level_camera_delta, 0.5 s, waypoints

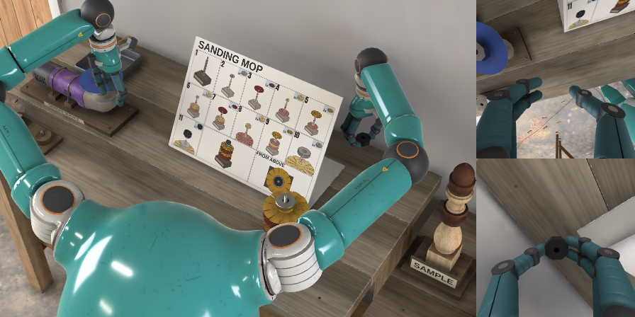R 267 1388 1406, 1 100 0, -92 1 -40, 28, tips 0 -23 145, 12 23 146, -12 23 146. L -338 1240 1423, 0 100 0, 59 0 -81, 42, tips 0 30 145, 12 -29 146, -12 -29 147. Base. Camera 1468, -2 72 69, 100 3 0

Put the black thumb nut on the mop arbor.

R479411423499433500486t500511497i500491498m500491498 L500500500500500500501t500500500i500500500m500500500 B500500500
